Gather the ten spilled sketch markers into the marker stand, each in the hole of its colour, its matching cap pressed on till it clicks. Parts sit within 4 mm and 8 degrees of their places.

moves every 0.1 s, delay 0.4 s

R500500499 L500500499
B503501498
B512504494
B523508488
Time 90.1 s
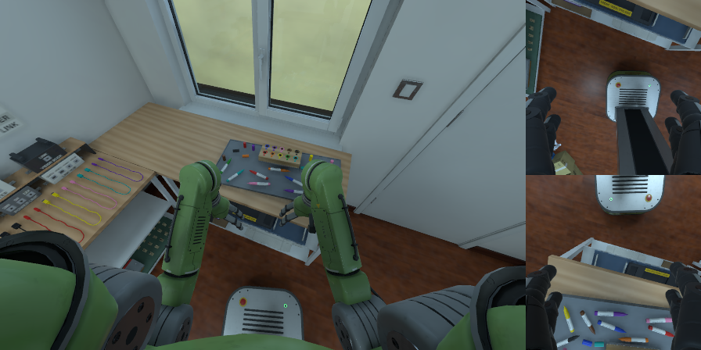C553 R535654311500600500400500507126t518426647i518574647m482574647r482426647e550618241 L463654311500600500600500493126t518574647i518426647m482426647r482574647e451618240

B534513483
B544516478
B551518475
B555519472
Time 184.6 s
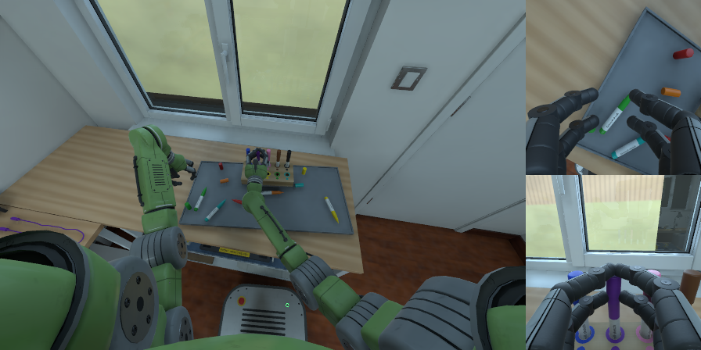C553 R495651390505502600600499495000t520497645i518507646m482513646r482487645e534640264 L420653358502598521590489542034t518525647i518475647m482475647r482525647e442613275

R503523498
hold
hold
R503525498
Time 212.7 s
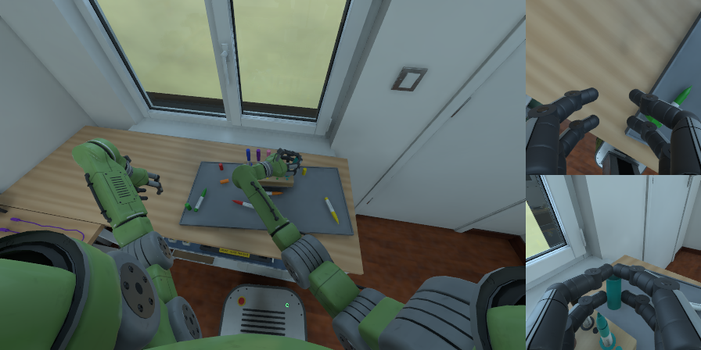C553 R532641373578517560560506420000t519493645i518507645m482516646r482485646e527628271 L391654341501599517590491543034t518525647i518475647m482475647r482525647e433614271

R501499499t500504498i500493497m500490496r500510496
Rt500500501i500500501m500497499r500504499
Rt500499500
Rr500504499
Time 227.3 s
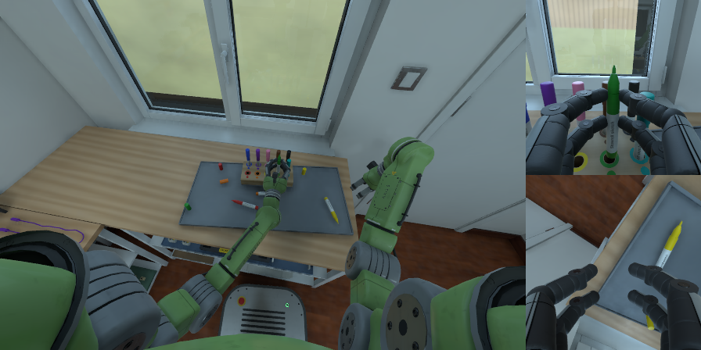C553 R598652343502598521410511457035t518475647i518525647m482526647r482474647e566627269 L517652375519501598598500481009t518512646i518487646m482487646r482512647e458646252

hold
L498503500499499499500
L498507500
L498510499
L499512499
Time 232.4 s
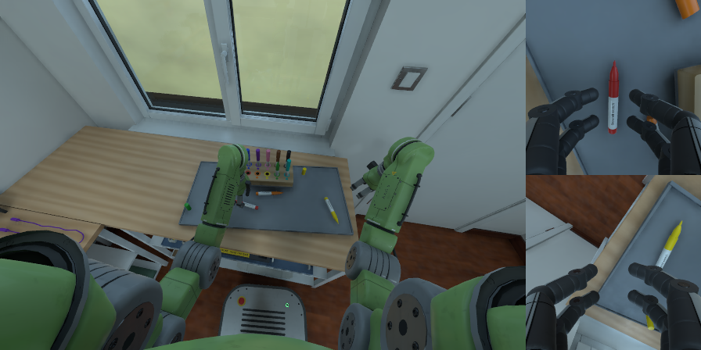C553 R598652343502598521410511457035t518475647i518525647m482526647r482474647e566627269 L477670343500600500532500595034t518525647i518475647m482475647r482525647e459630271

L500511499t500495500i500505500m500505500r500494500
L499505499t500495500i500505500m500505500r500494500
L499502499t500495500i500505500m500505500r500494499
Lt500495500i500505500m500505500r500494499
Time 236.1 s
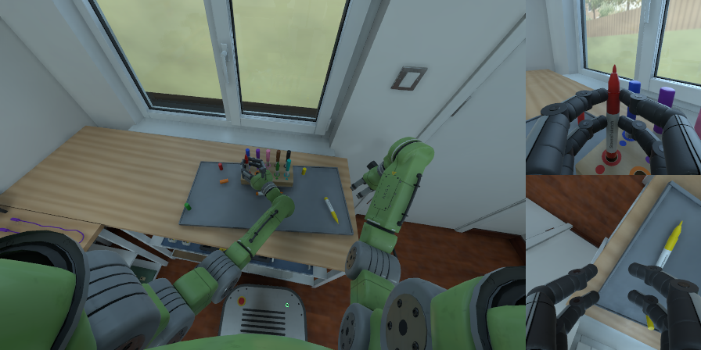C553 R598652343502598521410511457035t518475647i518525647m482526647r482474647e566627269 L483654377444500583583499556009t518513646i518487646m482487646r482512646e470640266

L499512499
L499506499
hold
hold
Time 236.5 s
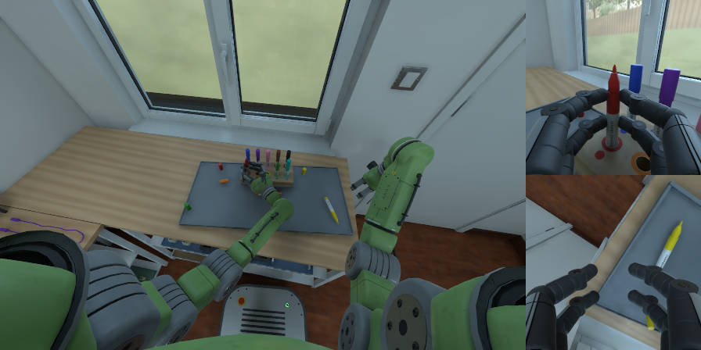C553 R598652343502598521410511457035t518475647i518525647m482526647r482474647e566627269 L483661377444500583583499556009t518513646i518487646m482487646r482512646e471641267

L499500499t500488494i500517492m500518492r500481491
Lt500496498i500506498m500506498r500493498
L500500499t500501500i500499500m500499500r500501500
L501498498t500501500i500499500m500499500r500501500
L505497491t500502500i500498500m500499500r500502500
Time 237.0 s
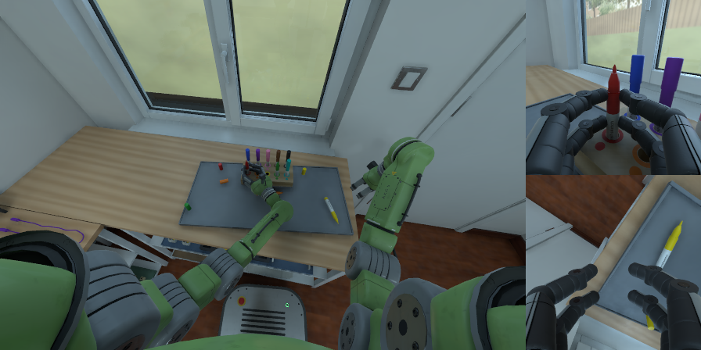C553 R598652343502598521410511457035t518475647i518525647m482526647r482474647e566627269 L483664377444500583583499556009t518513646i518487646m482487646r482512646e471641268

L509495483t500502500i500498500m500498500r500502500
L507483477499500499500t500506500i500495500m500495500r500506500
L500470476496499497500t500510500i500490500m500489500r500511500
L482463484485498490500t500509500m500491500
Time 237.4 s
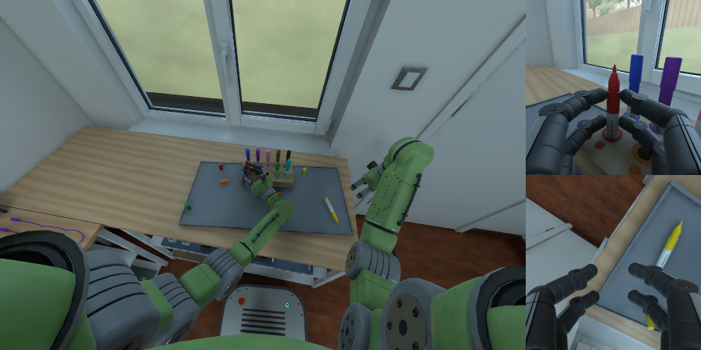C553 R598652343502598521410511457035t518475647i518525647m482526647r482474647e566627269 L483663376444500583583499556014t518515646i518485646m482484647r482514647e471641268

L464463494474498483500i500493500r500507500
L454473508473499482500m500497500
L451486519479499485500t500501500
L452500527488498491500
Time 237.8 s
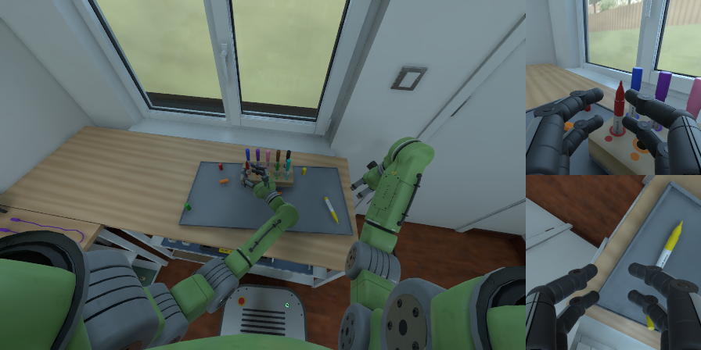C553 R598652343502598521410511457035t518475647i518525647m482526647r482474647e566627269 L485655368444507582582499557027t518522646i518479646m482478646r482521647e468642262

L455509531496498497500
L460518533499498500500
L466524533
L474526530501499501500
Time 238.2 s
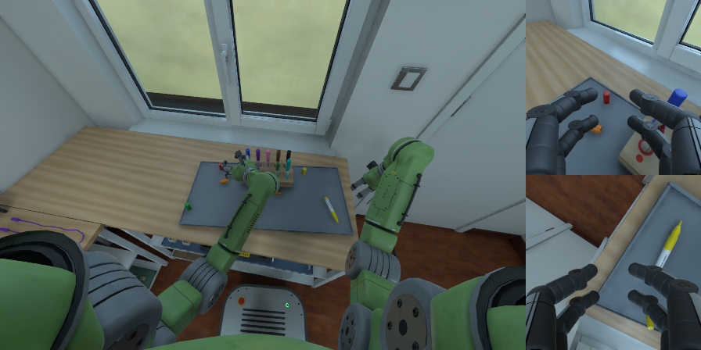C553 R598652343502598521410511457035t518475647i518525647m482526647r482474647e566627269 L466647373449547572581499558036t518526646i518474646m482474647r482526647e462637261

L482526525
L490522519
L496517513
L499510507
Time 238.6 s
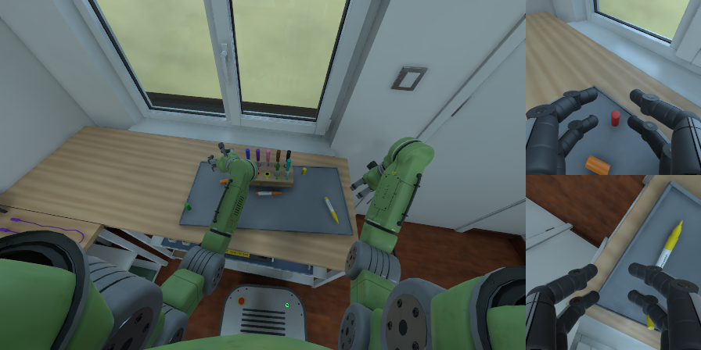C553 R598652343502598521410511457035t518475647i518525647m482526647r482474647e566627269 L450655387447549569579500561036t518526646i518474646m482474647r482526647e460636269

hold
hold
hold
hold
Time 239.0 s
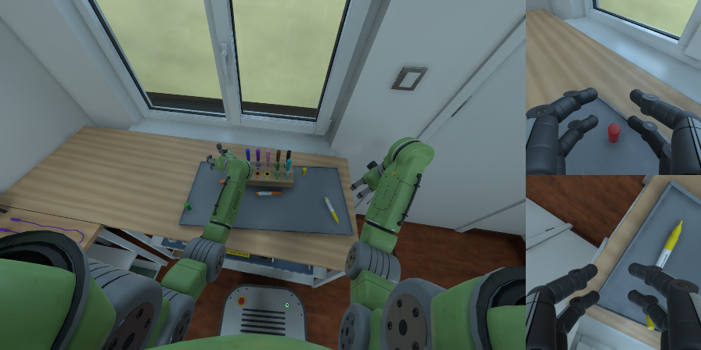C553 R598652343502598521410511457035t518475647i518525647m482526647r482474647e566627269 L446664394446548569579500561036t518526646i518474646m482474647r482526647e460636276

hold
hold
L500499499
hold
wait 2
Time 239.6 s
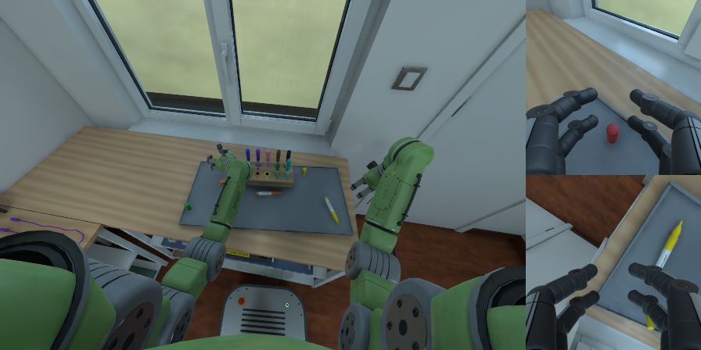C553 R598652343502598521410511457035t518475647i518525647m482526647r482474647e566627269 L446664395447548570579500561036t518526646i518474646m482474647r482526647e460636276

L500512499t500496500i500505500m500505500r500494500
L499523499499500499500
L499523499t500496500m500505500
L499516499t500496500i500505500m500505500r500494500
L500509499t500496500i500504500m500505500r500494500
L500504499t500496500i500504500m500505500r500494500
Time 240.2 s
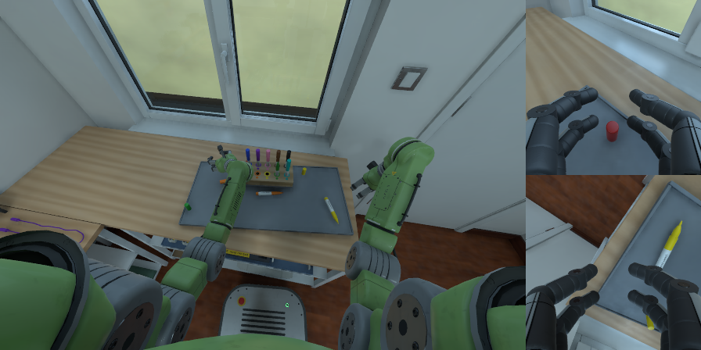C553 R598652343502598521410511457035t518475647i518525647m482526647r482474647e566627269 L446668395447548569579500561033t518524646i518475646m482475647r482524647e460637276

Lt500496500i500505500m500505500r500494499
Lt500496500m500505500r500494499
Lt500496500i500504500m500501500r500499500
Lt500496500i500505500
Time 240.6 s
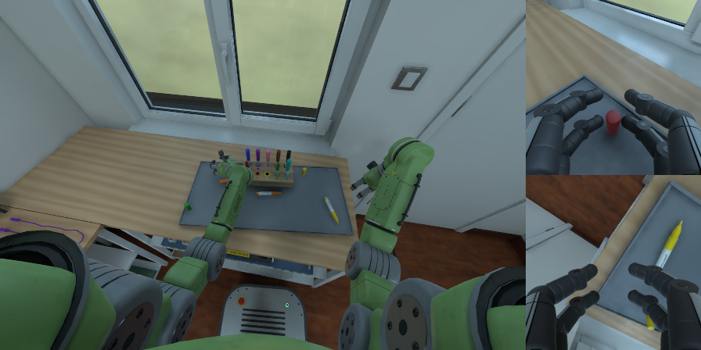C553 R598652343502598521410511457035t518475647i518525647m482526647r482474647e566627269 L446674394447549569579500561022t518519646i518481646m482481647r482517647e460638276

Lt500496500m500500499
Lt500496500i500505500
Lt500496500i500505500
Lt500496500i500505500
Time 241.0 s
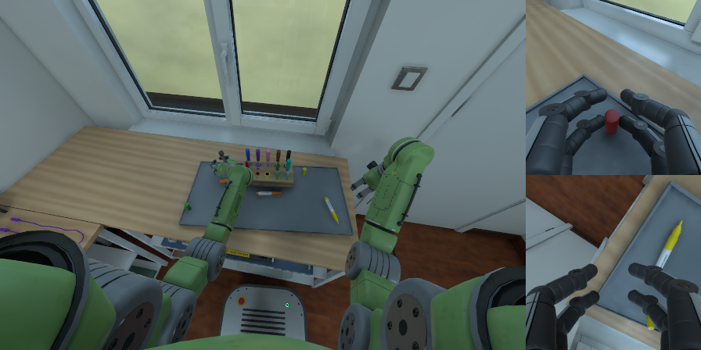C553 R598652343502598521410511457035t518475647i518525647m482526647r482474647e566627269 L446674395447549569579500561013t518515646i518485646m482483647r482515647e460638276

Lt500496500i500505500
Lt500496500i500505500
Lt501500500i500501500m500502500r500497499
Lt500496498i500508496m500509497r500490496
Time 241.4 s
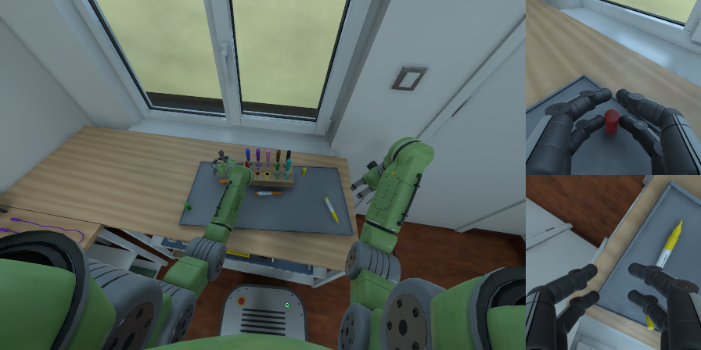C553 R598652343502598521410511457035t518475647i518525647m482526647r482474647e566627269 L446674395447549569579500561001t518509646i518491647m482482647r482515647e460638276

L499493499t500495497i500509495m500510497r500489496
L500485498t500490495i500515492m500516494r500483493
L505474494499501498500t500496498i500506497m500508497r500492497
L511465489498502497500t500499499i500503498m500504498r500495498
L518459484498502496500i500502499
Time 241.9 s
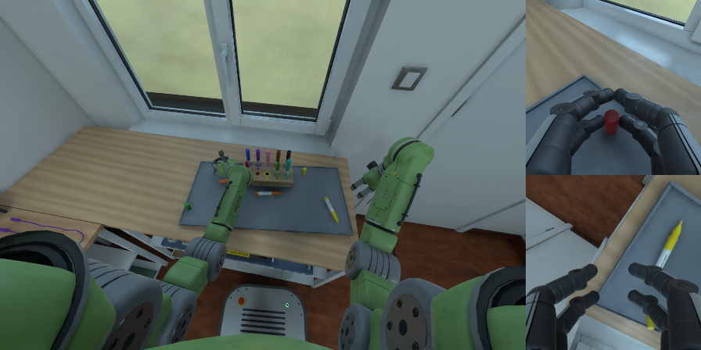C553 R598652343502598521410511457035t518475647i518525647m482526647r482474647e566627269 L446674395447549569579500561000t519508647i518494647m482483647r482514647e460638276

L525458482498501497500
L533460482
L537464482499500501500
L540467483501501502500
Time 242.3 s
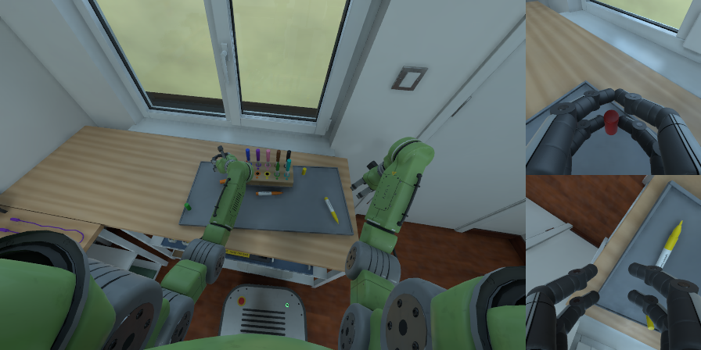C553 R598652343502598521410511457035t518475647i518525647m482526647r482474647e566627269 L449664392449551569580499559000t518507646i518495646m482483646r482513646e460636274

L541469485502501503500
L538474486502500503500
L533480489502500502500
L523491494501501501500i500503499
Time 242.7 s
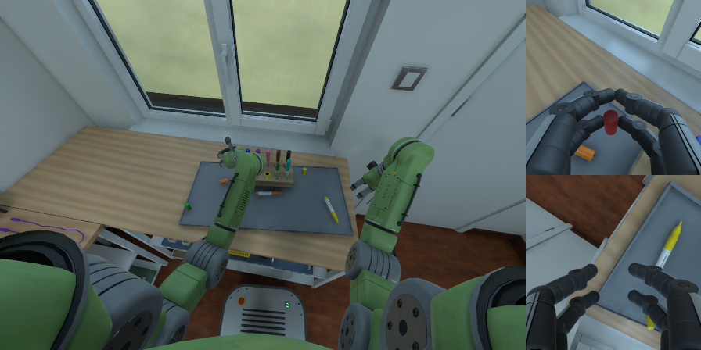C553 R598652343502598521410511457035t518475647i518525647m482526647r482474647e566627269 L462648385452554569581498558000t518508646i518494646m482482646r482513646e463633272

L513500499501501501500
hold
hold
L499500499
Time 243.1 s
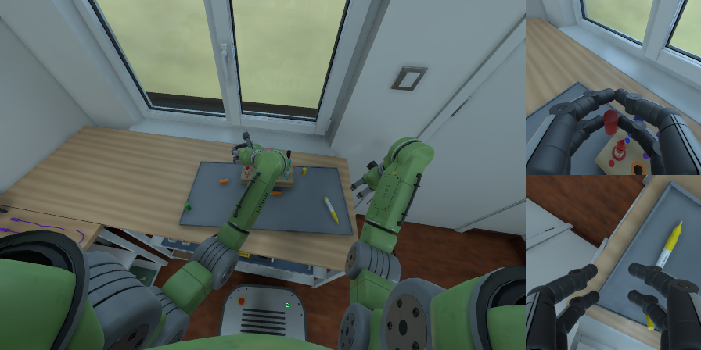C553 R598652343502598521410511457035t518475647i518525647m482526647r482474647e566627269 L478637379450550571582500557000t518508646i518494646m482482646r482513646e470629273

hold
hold
hold
hold
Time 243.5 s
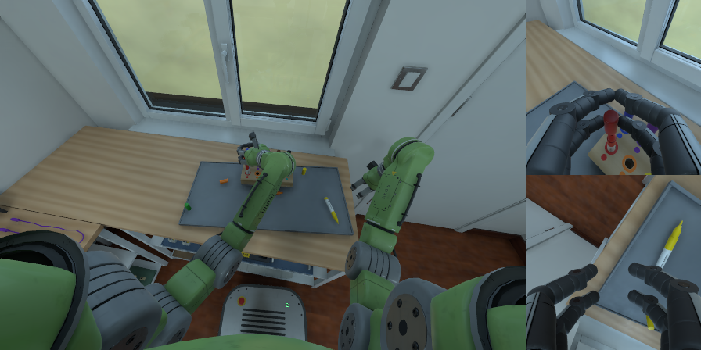C553 R598652343502598521410511457035t518475647i518525647m482526647r482474647e566627269 L482637379451549572583500557000t518508646i518494646m482482646r482513646e471629273

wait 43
L499503500500501499500
L500507500499501499500
L500512500499500499500
L500515500
L499517499
L499516498502500501500
L500512496512499506500
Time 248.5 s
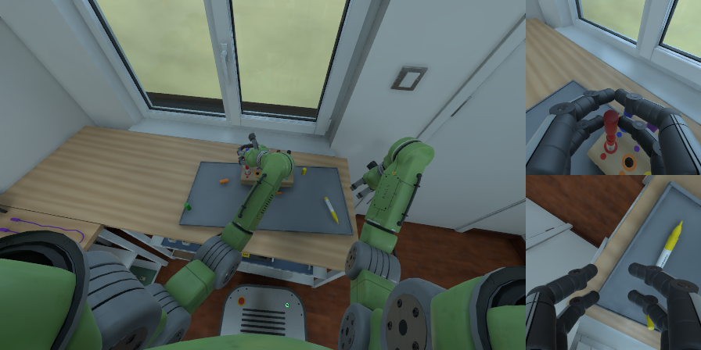C553 R598652343502598521410511457035t518475647i518525647m482526647r482474647e566627269 L482639380452549572583500556000t518508646i518494646m482482646r482513646e471630273

L501509494523499511500
L502508492529499514500
L502511492528499513500
L501517495518500509500m500505499
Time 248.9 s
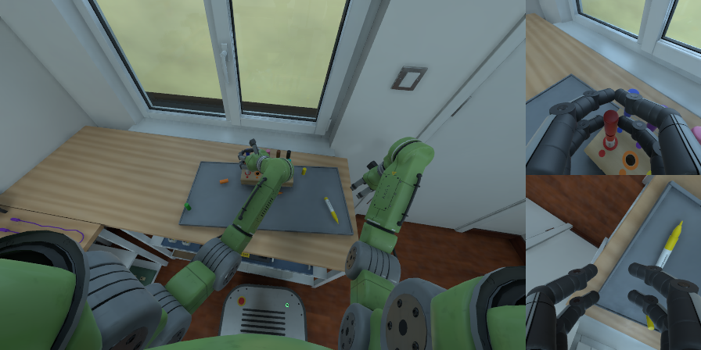C553 R598652343502598521410511457035t518475647i518525647m482526647r482474647e566627269 L482645380451549572583500556000t518508646i518494646m482482646r482513646e470632272

L499522498
L497522498
L496523497t500495498i500507497m500508498r500493497
L495524497
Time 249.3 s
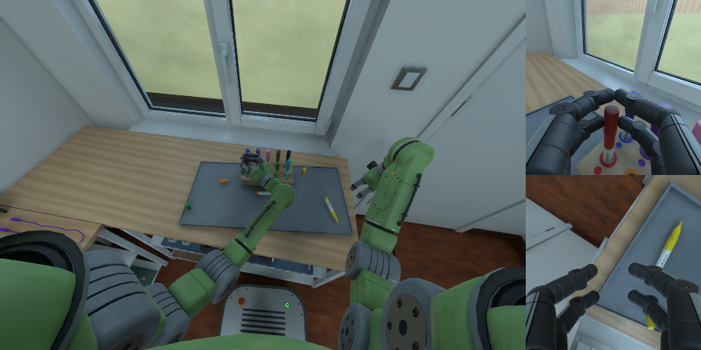C553 R598652343502598521410511457035t518475647i518525647m482526647r482474647e566627270 L483648378444511582582493557000t518508646i518494646m482482646r482513646e469639266

Lm500508498r500493498
hold
hold
hold
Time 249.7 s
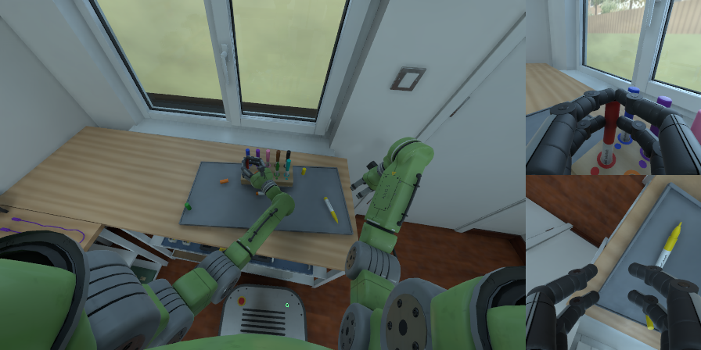C553 R598652344502598521410511457035t518475647i518525647m482526647r482474647e566627271 L483652378444501583583492555000t519508646i518495646m482484646r482512646e470641268

L496511500i500505497m500507498
L497499502t500500499i500499499m500503499r500498499
L498496503t500510500i500488500m500496500r500507500
L500495500t500517501i500481501m500491501r500513501
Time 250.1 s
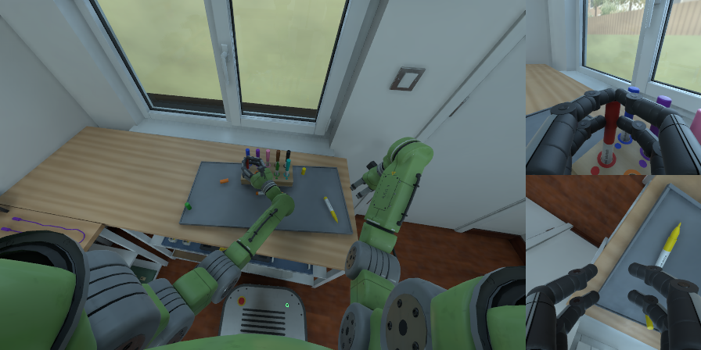C553 R598652344502598521410511457035t518475647i518525647m482526647r482474647e566627271 L483652379445501583583492555000t519508646i518495646m482484646r482512646e469641268

L505495490t500516501i500480501m500491501r500514501
R498499496500501500500 L507495481499499498500i500481501m500493501r500509501
R489504493498503501500 L493494477492496492500i500492500m500497500
R477512489495506501500 L475495478484492484500i500498500
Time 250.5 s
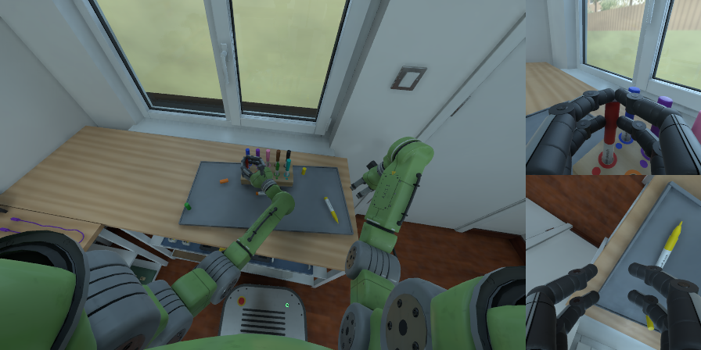C553 R598652343502598521410511457035t518475647i518525647m482526647r482474647e566627269 L483651377444504583583493556000t519509645i518494645m482483646r482512646e469640266

R466521485492509502500e484501488 L457496484478490479500i500502500e493497496
R461526482490511502500 L447497489475490476500
R463526482490511502500 L442498492474492474500
R469524484491509501500 L442499493475493474500
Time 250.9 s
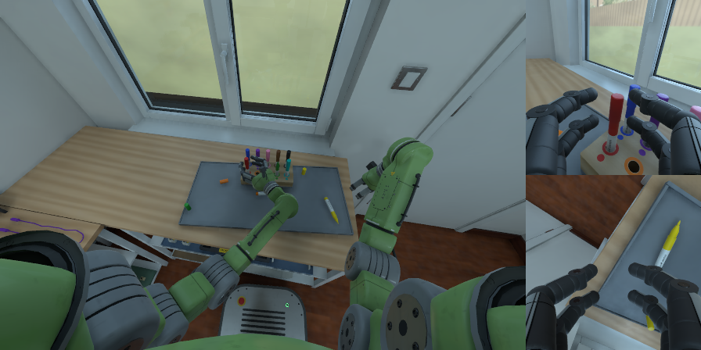C553 R596653342501598520409509459035t518475647i518525647m482526647r482474647e565627269 L484649371443511581581492558037t519525646i518472646m482474647r482525647e468640263

R479520489494506501500 L442499493477495474500
R488516493497503501500 L442499492479497475500
R494508497 L443500491482498475500
L444501490484498475500
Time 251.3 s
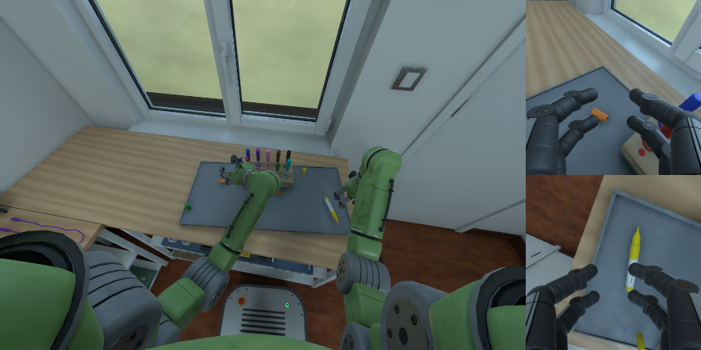C553 R582663335501600506404503472035t518475647i518525647m482526647r482474647e559629263 L464650365445556562569489571035t519525646i518474646m482474647r482525647e462638263

L449501489487499478500
R500500499500501500500 L456501489491500481500
L467503491494500486500
R501499499500500500500 L478503493496500491500
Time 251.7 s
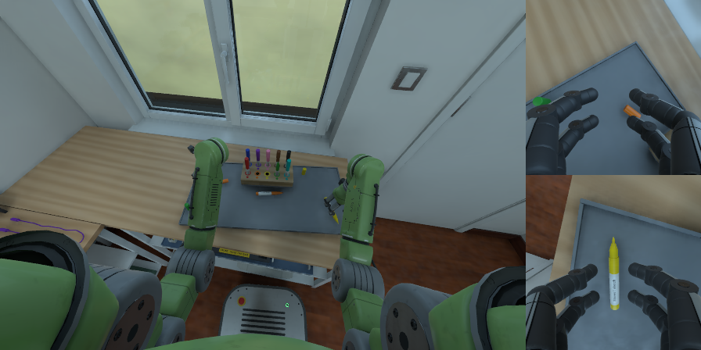C553 R576670332500600500402500478035t518475647i518525647m482526647r482474647e556632261 L440651362471588537561488578035t519525646i518474646m482474647r482525647e453631270

L489502496498500496500
hold
R500500499 L500499499500500500500
hold
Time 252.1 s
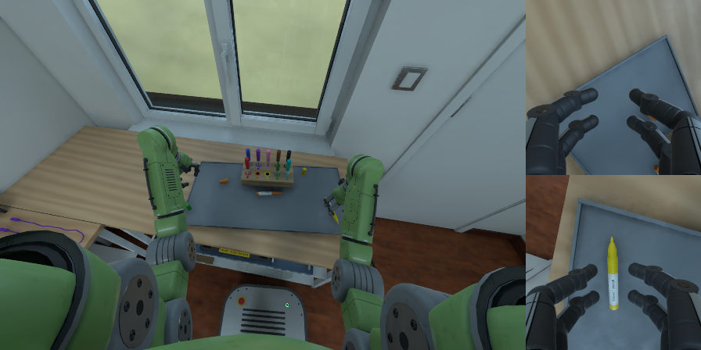C553 R576670332500600500402500479035t518475647i518525647m482526647r482474647e557632261 L422652357498597523556482581035t519525646i518474646m482474647r482525647e443625276

hold
R500513500t500503500i500497500m500497500r500503500
R500526501t500505500i500494500m500495500r500505500
R500526501t500505500
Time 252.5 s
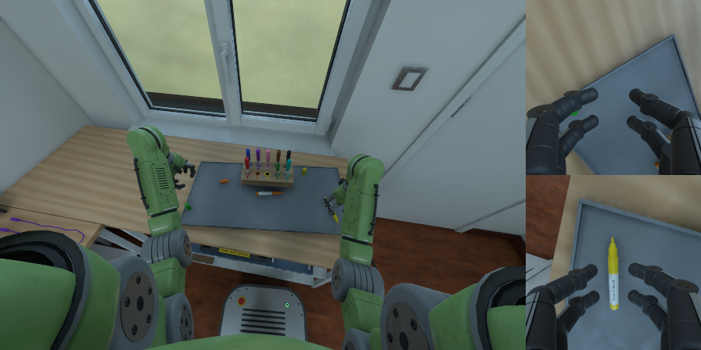C553 R576670332500600500402500478035t518475647i518525647m482526647r482474647e557632261 L420653356502598521556482581035t519525646i518474646m482474647r482525647e441624277

R500519500t500505500i500494500m500495500r500505500
R500511499t500505500i500494500m500495500r500505500
R500505499t500505500i500494500m500495500r500505500
Rt500505500i500494500m500495500r500505500
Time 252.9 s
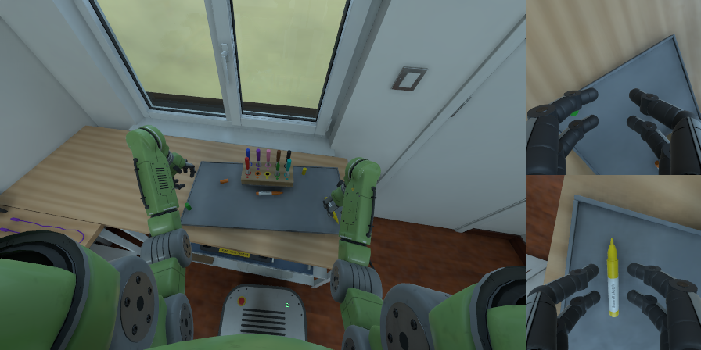C553 R576676332500600500402500478030t518477647i518523647m482524647r482476647e557635260 L420653356502598521556482581035t519525646i518474646m482474647r482525647e441624277

R501501499500500500500t500505500i500494500m500495500r500505500
Rt500505500i500493499m500495500r500505500
Rt501500500i500493499m500495500r500505500
Rt500501500i500497499m500498500r500501500
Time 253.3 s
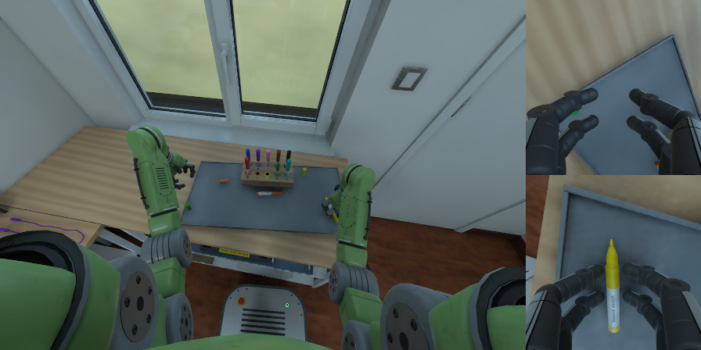C553 R576682332500600500402500478018t518483647i518518647m482518647r482482647e556637260 L420653356502598521556482581035t519525646i518474646m482474647r482525647e441624277

Rt500508497i500488496m500490496r500510496
R501501499t500515494i500480491m500481491r500519491
R501495499t500518491i500473487m500474487r500525487
R499488500500498499500m500475487
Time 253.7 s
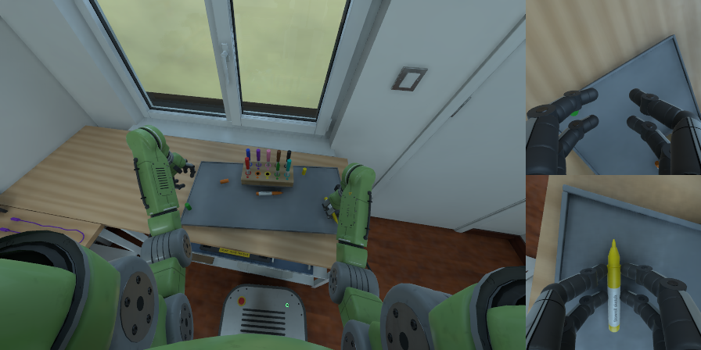C553 R576681333500600500402500478013t518487647i518516648m482515647r482486647e557637260 L420653356502598521556482581035t519525646i518474646m482474647r482525647e441624277

R487482507500489492500
R472479514499479483500
R461478519499471475500m500476488
R457479521499467471500
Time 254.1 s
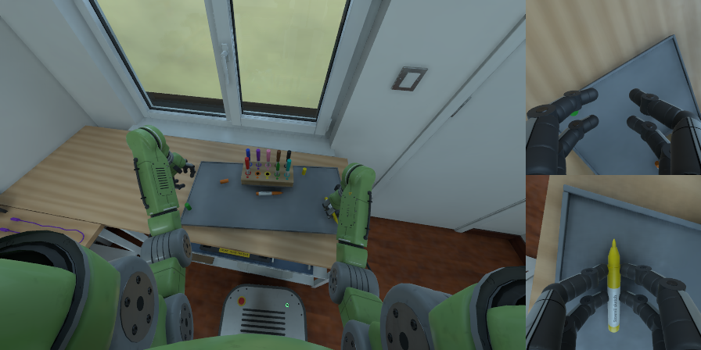C553 R576681332500600500402500478010t519488647i518514647m482513647r482487646e557637260 L420653356502598521556482581035t519525646i518474646m482474647r482525647e441624277

R454480521499465469500
R453481521499465469500
R453482520499465469500
R454483519499465469500
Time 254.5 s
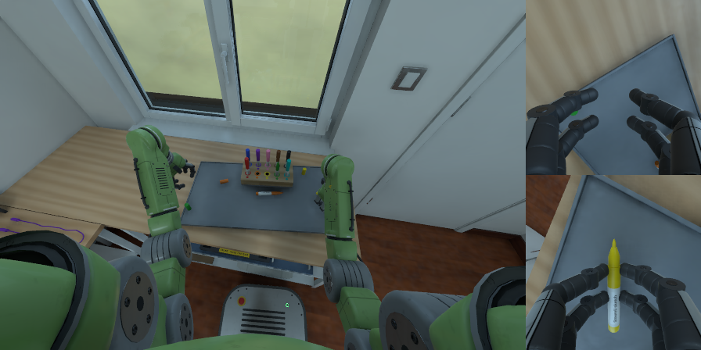C553 R566673338522598502414520453009t519489646i518514647m482513646r482488646e551633263 L419653356502598521556482581035t519525646i518474646m482474647r482525647e441624277

R456483518499466469500
R457482517499467467500
R456482517500467466500
R456485518500468466500
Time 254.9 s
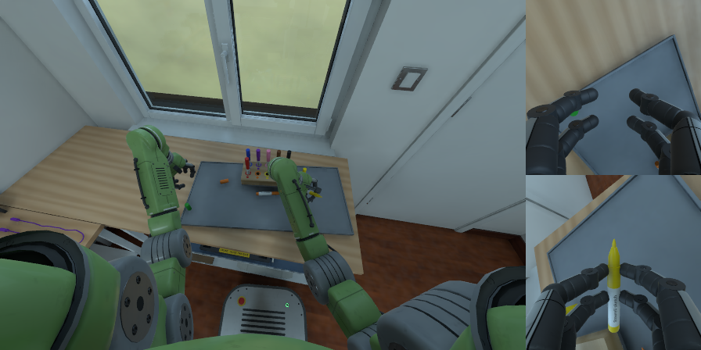C553 R548664348559578522466548419009t519489646i518514647m482513646r482488646e539631264 L420653356502598521556482581035t519525646i518474646m482474647r482525647e441624277

R458490522499469466500
R461494525499470465500
R467497525500474468500
R474500523502478473500
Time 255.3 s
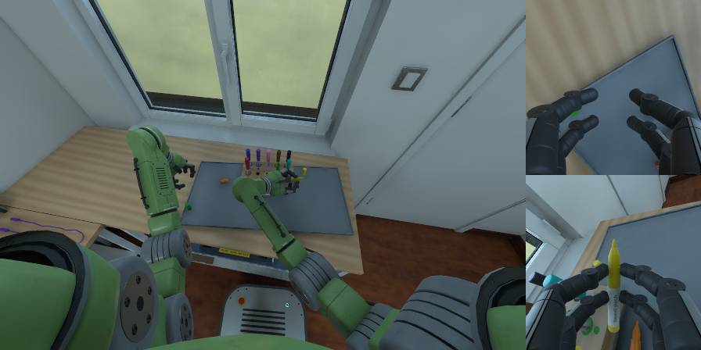C553 R528655357571546554533546418009t519489646i518514647m482513646r482488646e531632262 L420653356502598521556482581035t519525646i518474646m482474647r482525647e441624277

R484502520502484481500
R493505516502490487500
R499504510502495494500 L501499499
hold
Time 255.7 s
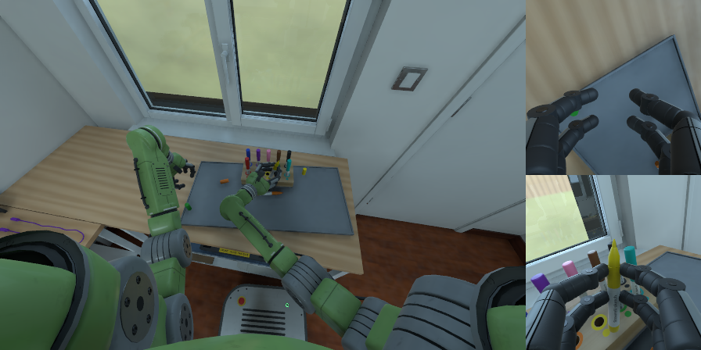C553 R509651369554510583583511445009t519489646i518514647m482513646r482488646e527635262 L420653356502598521556482581035t519525646i518474646m482474647r482525647e441624277

hold
hold
hold
hold
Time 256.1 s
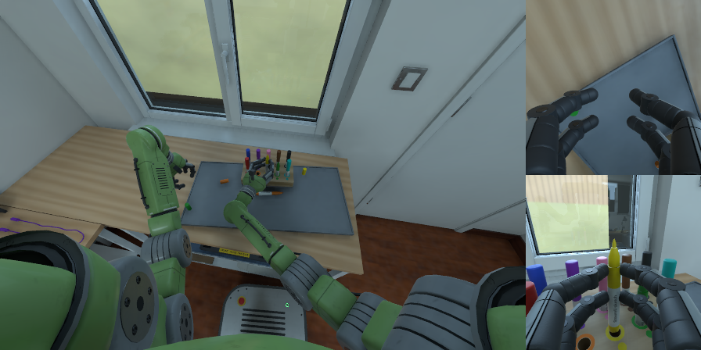C553 R504652375544500590590498456009t519489646i518514647m482513646r482488646e527635263 L420653356502598521556482581035t519525646i518474646m482474647r482525647e441624277

R502499499
R503499500
hold
hold
hold
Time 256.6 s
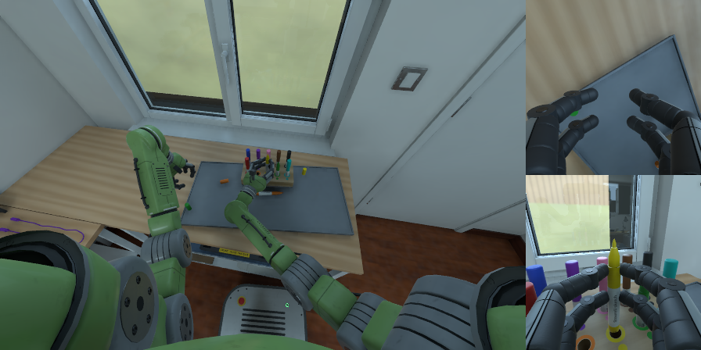C553 R505652375544500590590499456009t519489646i518514647m482513646r482488646e528636263 L420653356502598521556482581035t519525646i518474646m482474647r482525647e441624277

R501503499499500499500
R502507499
R502510499
R501511499
R501515499
